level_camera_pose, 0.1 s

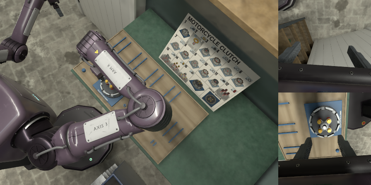R -128 845 311, 0 100 0, -74 0 -67, 60. L -428 930 730, 0 100 0, -39 0 92, 110. Base. Camera 1056, 1 97 26, 100 -1 0
R468711328500600500426500433060 L393732433500600500461500592110 B500500500

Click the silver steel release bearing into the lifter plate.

done
